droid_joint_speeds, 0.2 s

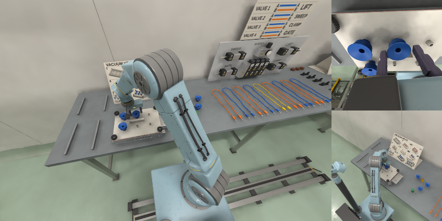R joints -35 31 -2 101 -13 57 6, 485 281 102, 0 0 -100, 18 -98 0, 52. Torso joints 499. Base. Camera 17 168 624, 65 -14 -75, -21 -98 0

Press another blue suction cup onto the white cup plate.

[0.18, -0.16, 0.01, -0.06, -0.09, 0.27, -0.28, 0.27, 0.000, 0.000, 0.000, 0.00]
